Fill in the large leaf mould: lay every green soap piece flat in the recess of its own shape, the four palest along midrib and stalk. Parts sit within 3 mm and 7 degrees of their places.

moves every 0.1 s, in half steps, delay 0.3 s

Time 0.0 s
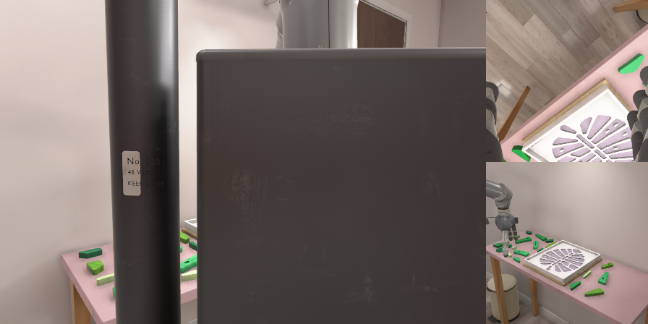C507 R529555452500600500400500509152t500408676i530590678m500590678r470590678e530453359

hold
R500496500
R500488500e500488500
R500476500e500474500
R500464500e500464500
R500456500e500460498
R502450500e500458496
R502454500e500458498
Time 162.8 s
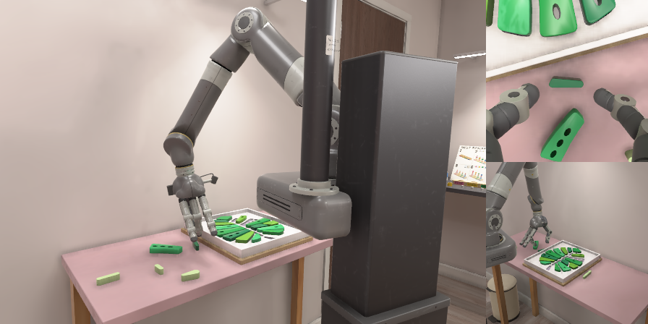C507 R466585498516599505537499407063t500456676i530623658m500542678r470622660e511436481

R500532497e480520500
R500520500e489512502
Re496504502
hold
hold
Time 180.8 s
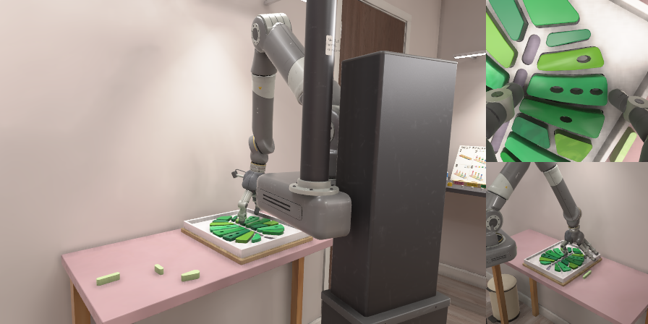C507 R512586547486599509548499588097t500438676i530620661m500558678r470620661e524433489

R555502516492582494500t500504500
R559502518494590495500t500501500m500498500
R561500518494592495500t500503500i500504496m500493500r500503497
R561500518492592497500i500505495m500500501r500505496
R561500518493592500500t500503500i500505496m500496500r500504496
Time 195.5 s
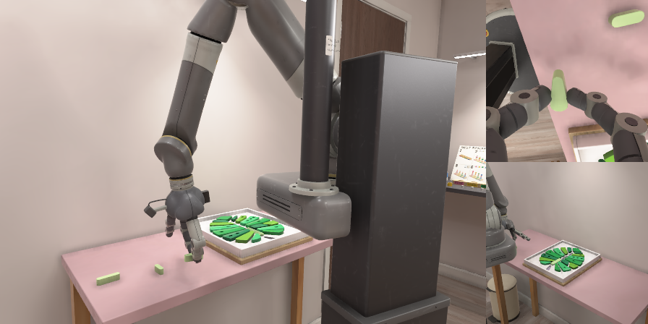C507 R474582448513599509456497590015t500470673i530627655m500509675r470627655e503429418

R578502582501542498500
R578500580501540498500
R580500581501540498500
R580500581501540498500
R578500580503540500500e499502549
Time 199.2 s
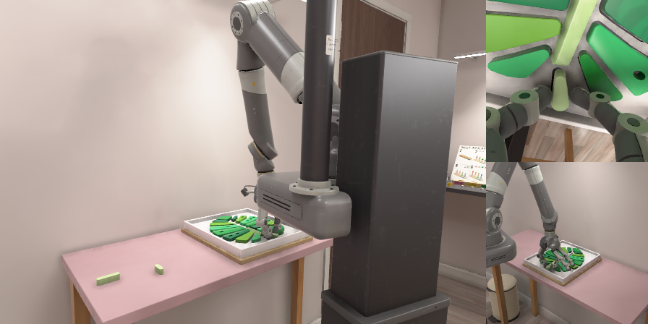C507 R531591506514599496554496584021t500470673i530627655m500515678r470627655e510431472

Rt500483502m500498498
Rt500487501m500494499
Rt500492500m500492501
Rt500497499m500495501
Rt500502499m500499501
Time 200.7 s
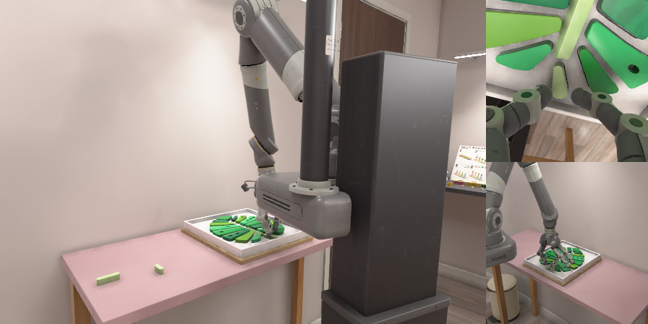C507 R531585506513599495554497584021t500471675i530627655m500515676r470627655e513427467

R405500440504456508500
R400500434503454510500
R398500433502454511500
R399498435501454513500
R399498435501452513500
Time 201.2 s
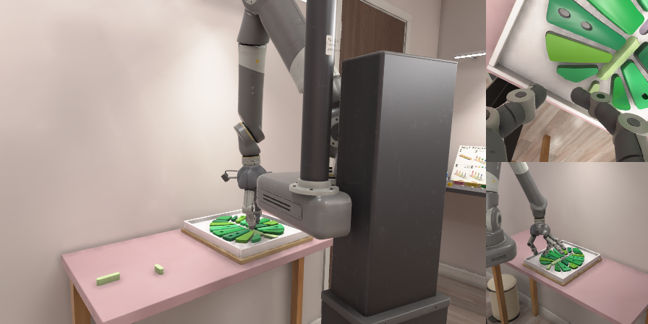C507 R513577495508600502527496596027t500464676i530627655m500515678r470627655e517420450

R399500435498452513500
R399500435496454512500
R398498440496454512500
R396498439495454514500e483510500
R399506438495454514500
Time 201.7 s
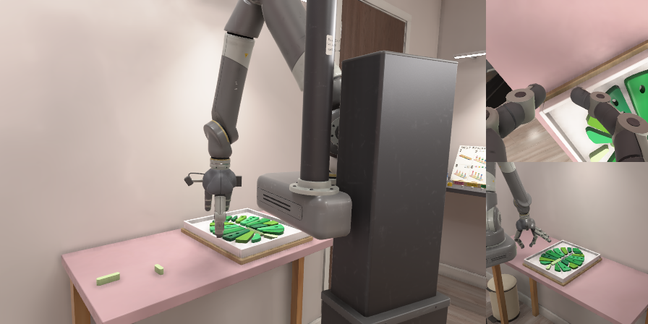C507 R484577476497600504483496598028t500463676i530627655m500514678r470627655e516419443

R407522441495458511500
R420538454493464510500
R444548469494476508500
R467546484496486505500
R488532493498494503500
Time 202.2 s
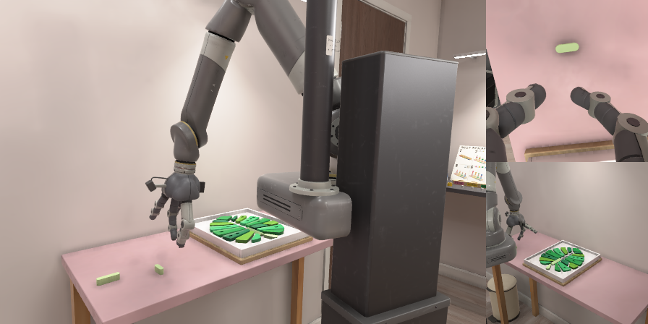C507 R459578460487599498446495584028t500463676i530627655m500514678r470627655e509424442

R497518500
R502508504
R502502501
hold
hold
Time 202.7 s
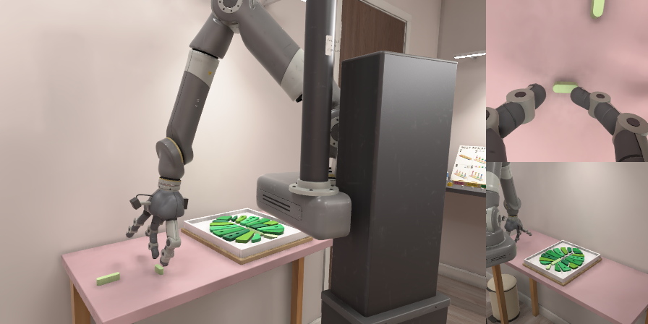C507 R448589454485599492433495574028t500463676i530627655m500514678r470627655e499431449

Rt500499501m500502501
Rt500487504i500499501m500517505
Rt500468506m500544507r500499501
Rt500455502i500498502m500559502r500498502
Rt500459498m500560495
Rt500468494
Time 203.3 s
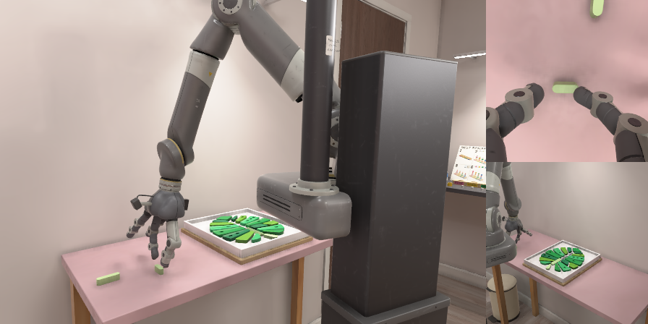C507 R448589454484598492433495574033t500461677i530627655m500518680r470627655e499432449

Rt500483495
hold
hold
Rt500496496i500502499m500502498r500502498
Rt500503501m500488504
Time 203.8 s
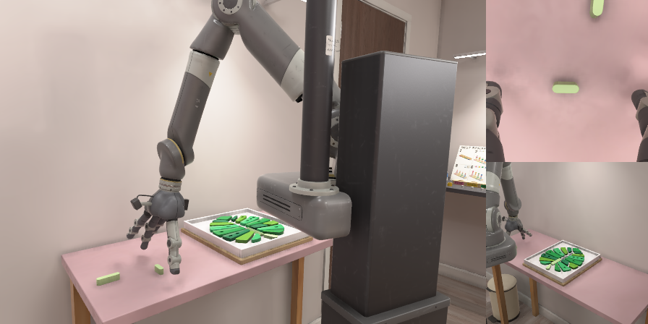C507 R448589454484598492433495574152t500410677i530625657m500589679r470625657e499432449

Rt500518506m500483505
Rt500522507m500483505
Rt500518506i500501499m500483504
Rt500512503m500483503
Rt500509501m500483502
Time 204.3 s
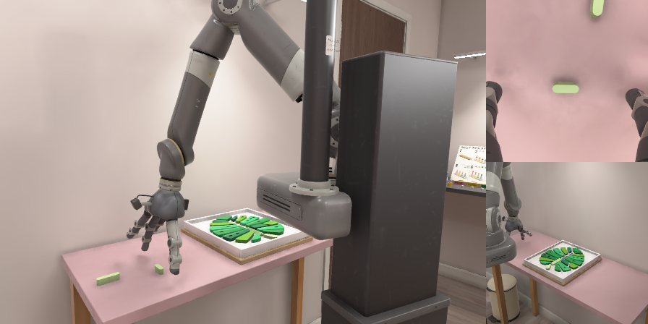C507 R448589454484598492433495574139t500416679i530626656m500579682r470626655e499432449

Rt500507501m500487501
Rt500507500m500490500
Rt500507500m500492499
Rt500508500m500493499
Rt500509499m500494499
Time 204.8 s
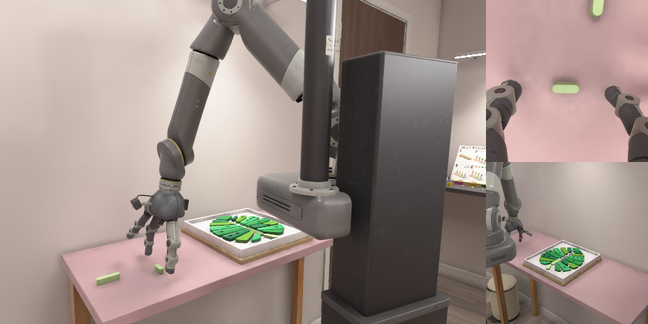C507 R448589454484598492433495574101t500433683i530625656m500557685r470627655e499432449

Rt500493494i500499501m500522495r500498502
Rt500497493m500518494
Rt500503494m500513494
Rt500510497m500500497
Rt500512499m500492499
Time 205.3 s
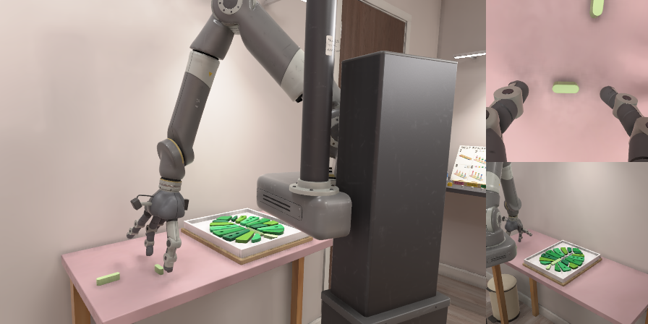C507 R448589454484598492433495574094t500439681i530625657m500557683r470626656e499432449

Rt500510499m500489500
Rt500505500m500489500
Rm500489500
Rt500506493m500488494
Rt500510487m500488490
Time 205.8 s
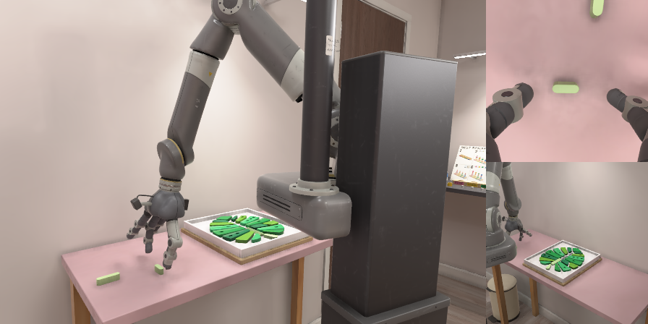C507 R448589454484598492433495574083t500450676i530625657m500556678r470625657e499432449

Rt500512483m500487483
Rt500511487m500489487
Rt500508497i500499501m500494500r500498502
Rt500495504i500500499m500500497r500500499
Rt500499500m500499497r500500499
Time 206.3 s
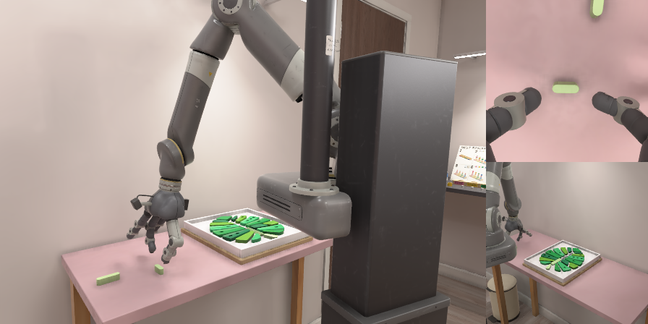C507 R448589454484598492433495574052t500461664i530625657m500536665r470625657e499432449

Rt500496498i500501499m500500495r500501499
Rt500502496m500499499
Rt500503499i500503497m500492497r500499501
Rt500508498i500499501m500484494r500493506
Rt500500499i500502498m500498499r500500501
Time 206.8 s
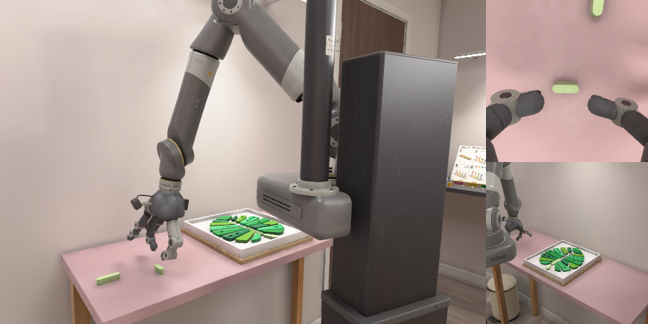C507 R448589454484598492433495574045t500463660i530621660m500532660r470624657e499432449

Rt500500499i500505496m500506502
Ri500505496r500504497
hold
Rm500502501
hold
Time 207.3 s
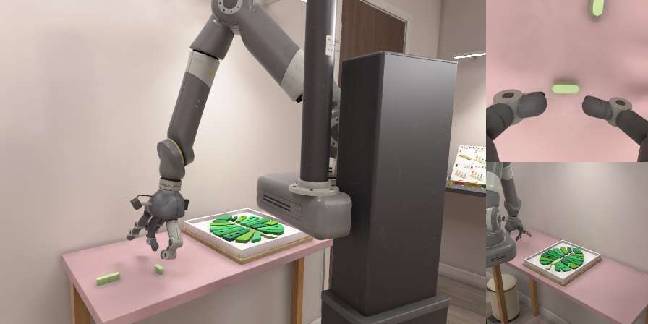C507 R448589454484598492433495574036t500467658i530621660m500526658r470623659e499432449

R500502500
R502518501i500502498
R502532501
R499538502502498501500
R499534502
R501524498
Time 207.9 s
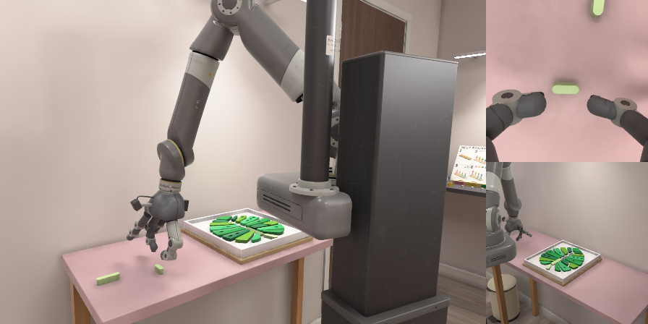C507 R448591454484598492433495574042t500466658i530623658m500532660r470625657e498433450

R501516498
R502508501
hold
hold
hold
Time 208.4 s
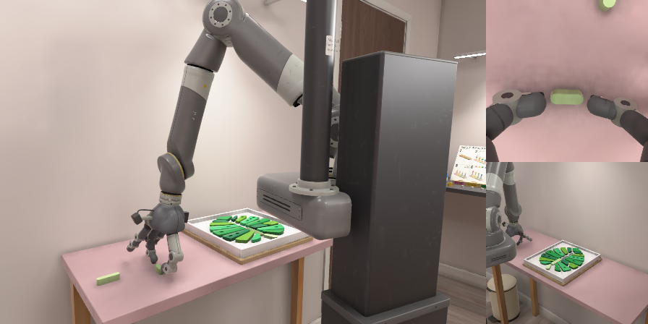C507 R448599454484598493433495574042t500466658i530623659m500532660r470625657e493438454

Rt500506500i500502498m500495500
hold
Rm500495500
Rt500504500m500495500
Rm500495500
Rt500502500m500495500
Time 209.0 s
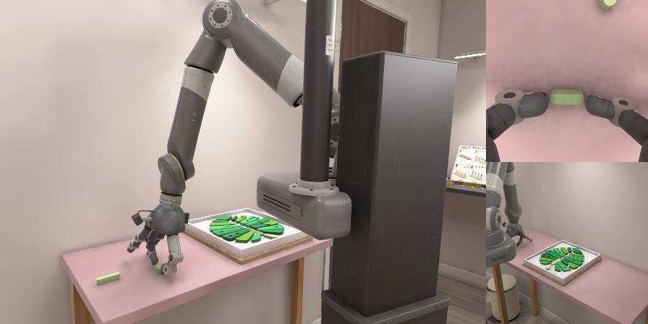C507 R448599454484598493433494574035t500469658i530622659m500528660r470625657e493438455

Rt500499499m500498499r500499501
Ri500500499r500497502
Ri500499501r500496503
Rt500502499m500497499r500497503
Rt500502500i500501499r500495504
Rr500495504
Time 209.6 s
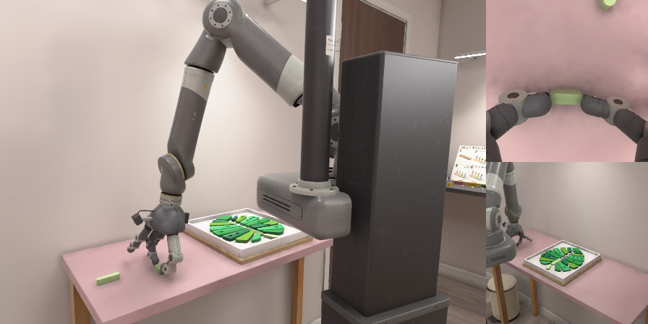C507 R448599454484598493433494574030t500471658i530621660m500524660r470624658e493438455

hold
R500494500i500498501r500497502
R500482500i500497502
R502464501i500496503
R504442505
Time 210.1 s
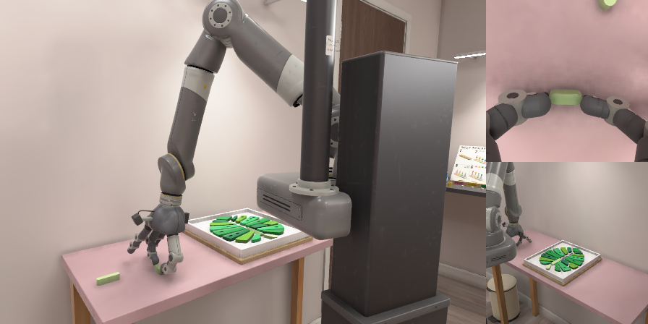C507 R448599454484598493433494574030t500471658i530620661m500524660r470617663e493438455

R510422520
R522410541498502499500
R534426565
R546462589
R553490601
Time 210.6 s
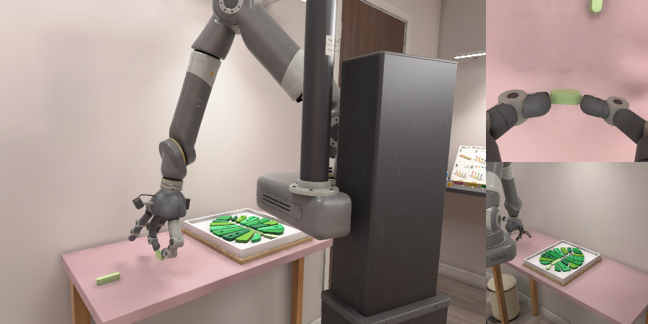C507 R449587456483598493433494574030t500471658i530616664m500524660r470615664e502429450

R553498606500502500500
R555500605
R556500603501502498500
R554500602501502498500
R554500602e520508544
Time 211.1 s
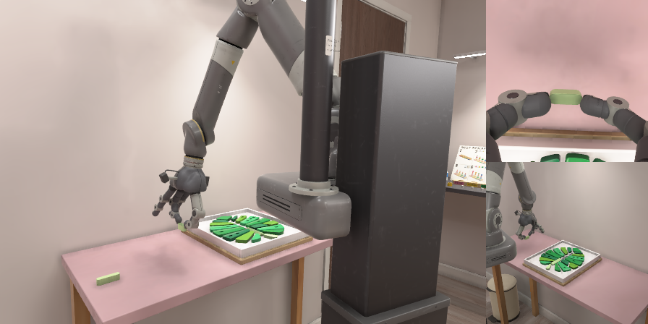C507 R460576476483598492433495574030t500471658i530616664m500524660r470615664e516423459

R556500603500504500500e517510545
R555500605e520514547
R555500605501502498500
R556500603
R552510598
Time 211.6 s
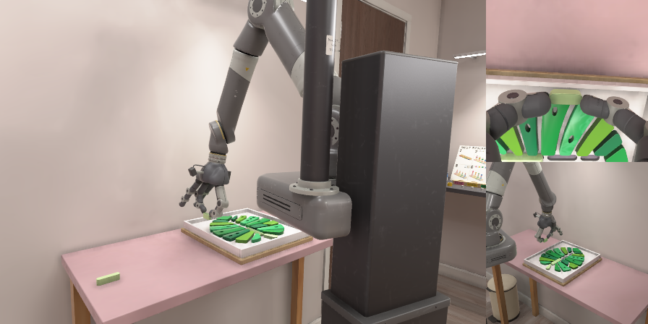C507 R477576508483598492435495576030t500471658i530616664m500524660r470615664e522425473

R548530590500502500500
R540544574
R528550550
R514544525
R504530508
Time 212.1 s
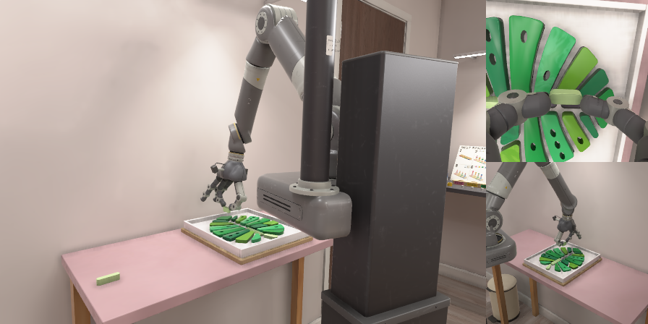C507 R492579535484598492436495577030t500471658i530616664m500524660r470615664e527431488

R499516502
hold
hold
hold
R500504500502500501500
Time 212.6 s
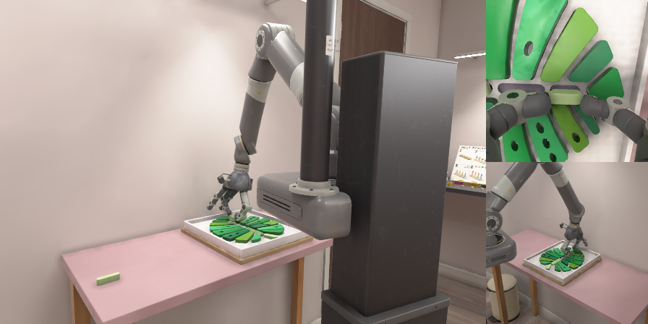C507 R495589543484598492436496577030t500471658i530616664m500524660r470615664e527439497

R500510500
R500514500500498500500
R500512500
R500510500
R500506500
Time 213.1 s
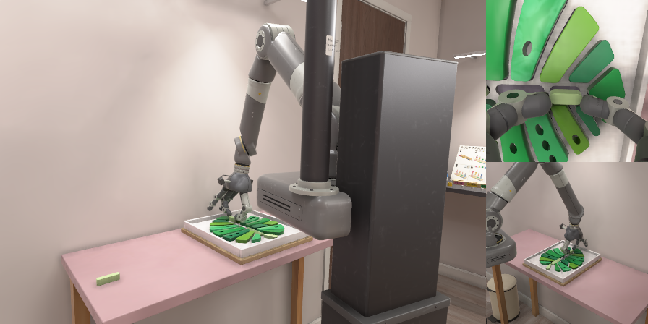C507 R496590543483598493436494577030t500471658i530616664m500524660r470615664e528439498

hold
hold
R500500500m500498499
Rt500501500m500499500
Rt500499500m500501500
Rt500497500m500502500
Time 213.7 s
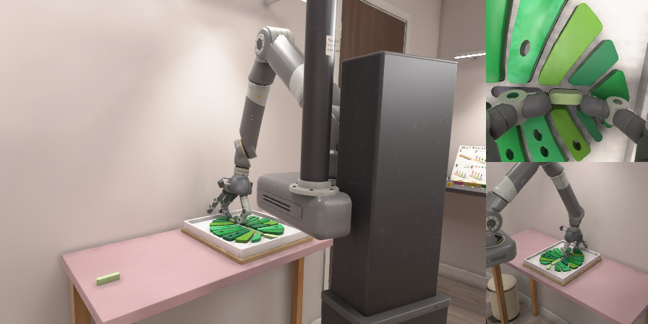C507 R495593543484598493436495576030t500471658i530616664m500524660r470615664e527441499

Rt500496500m500504500
Rt500495500i500504497m500507500r500504497
Ri500506495r500506495
Rt500498500i500507494r500507494
Ri500506495r500506495
hold
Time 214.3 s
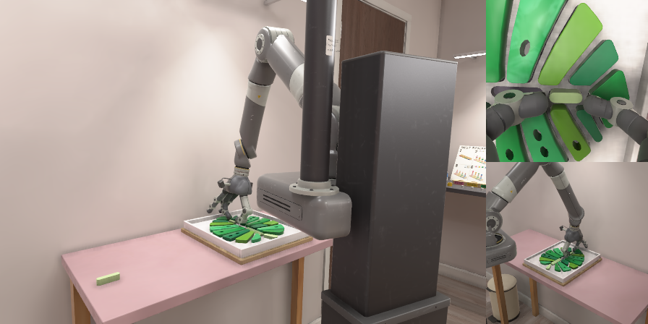C507 R495593543484598493436495576036t500468658i530616664m500528660r470616664e527441499

hold
Rr500501499
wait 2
R500480500t500510500m500491500
R500460497t500503500m500497499
R491446486t500508497i500496504m500489495r500497503
R481446471t500503500i500500499m500495500r500501500
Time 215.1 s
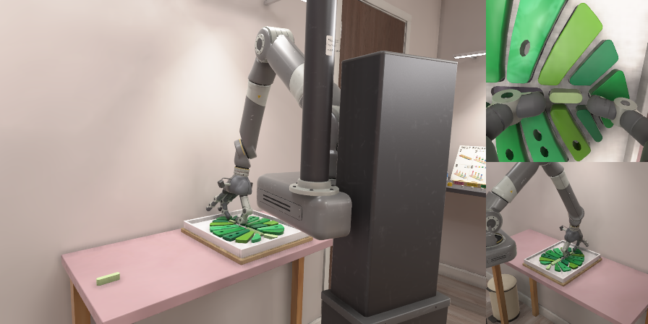C507 R495593543484598493436495576042t500466658i530624657m500532660r470624657e527441499

R462466447i500501499
R444488424500502500500m500498502
R433500409t500503500m500497500
R428500402t500504500m500497500
R425500400498502499500t500502500m500499500
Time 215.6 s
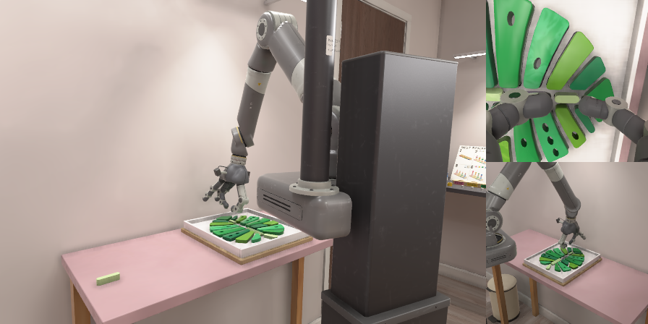C507 R491581536483598493436494576026t500473658i530623658m500522659r470625657e527432490

R427500400t500506497i500496504m500490496r500497502e455492442
R427500400t500503500i500499500m500500501r500499500e457494441
R426500398t500503498i500498502m500495498r500498502
R427500400500502500500t500500501i500501499m500504502r500502498
R427500400i500504496m500503501
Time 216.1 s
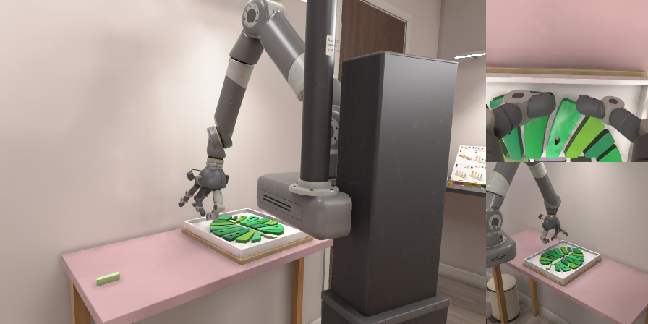C507 R471581510484598493437495578018t500476658i530625657m500518659r470624657e517429475

R426498398i500503497
R427498400i500503497r500504496
R426500401499502502500i500504496r500505496
R427502400
R427502400r500504496
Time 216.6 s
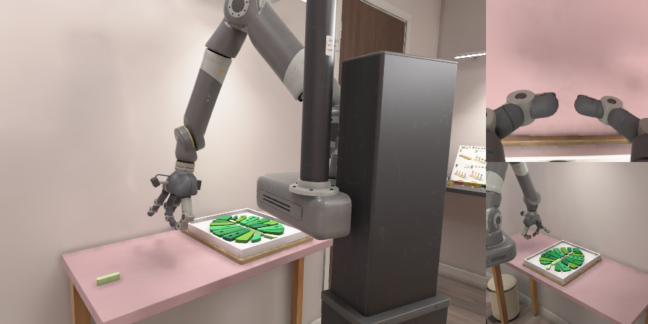C507 R451581482484599494438495578016t500479658i530622659m500518660r470620661e506429458

R426506401502500501500r500501499
R433526406500502500500
R440542416
R457538441
R473522465500500503500
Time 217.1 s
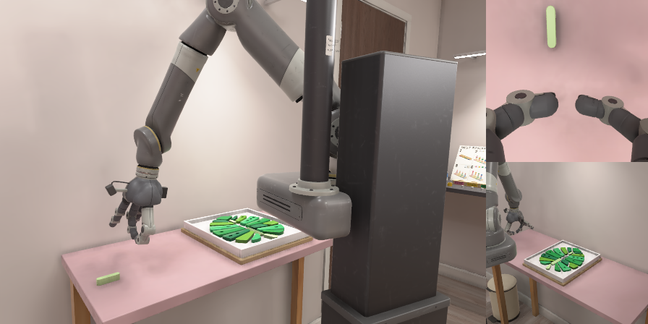C507 R432581457484598494439495579017t500478658i530622660m500519660r470624657e496433440

R489508485
hold
hold
hold
hold
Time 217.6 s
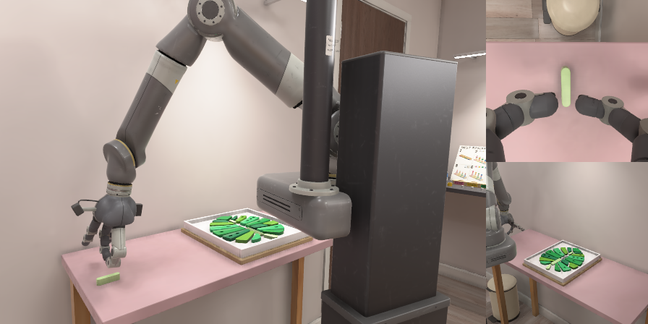C507 R420590440484599494440495580017t500478658i530622660m500519660r470625657e488442430

R502516501
R500534503
R500540503e479524505
R500534503e482522504
R502524501e488516506
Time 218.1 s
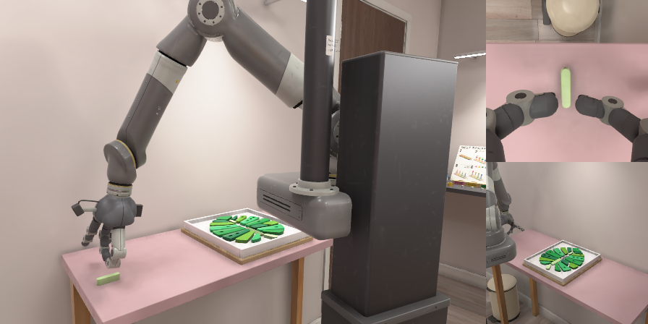C507 R420590439483598494440495580017t500478658i530622660m500519660r470625657e487442431

R502514501e494510505
R501506498e496504502
R501502498e499502502
hold
hold
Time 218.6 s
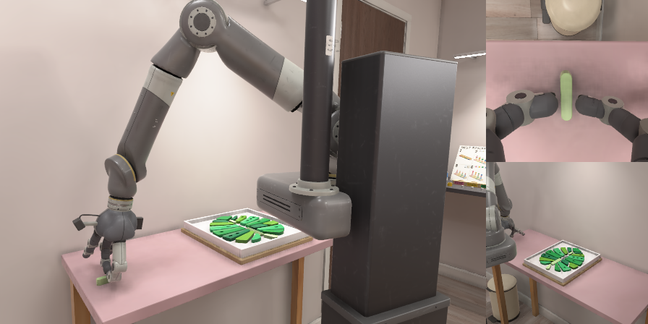C507 R420599440484598494440495580017t500478658i530622660m500519660r470625657e483447432

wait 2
Rt500505500i500503497m500495500
hold
Rt500505500m500495500
Rt500504500m500495500
Rt500503500m500495500
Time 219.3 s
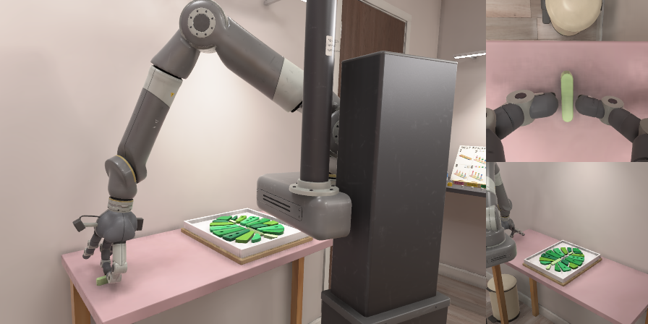C507 R420599440483598494440495580017t500478658i530622660m500519660r470625657e483448433

Rt500503500m500495500
Rt500500499i500503497m500498499r500499501
Ri500501499m500498498r500497503
Ri500500499r500496504
Ri500500499
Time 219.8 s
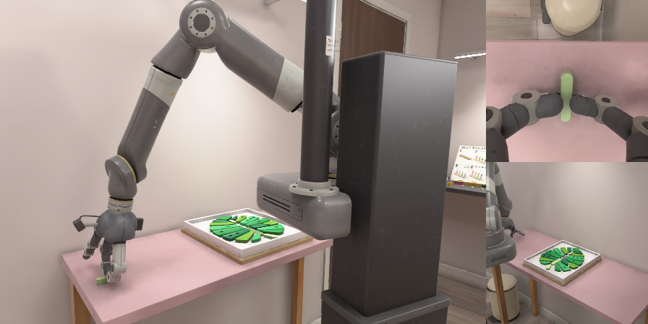C507 R420599440483598494440495580005t500484659i530621660m500513661r470625657e483448433

Rt500502499i500501499
hold
hold
R500488500
R500472500
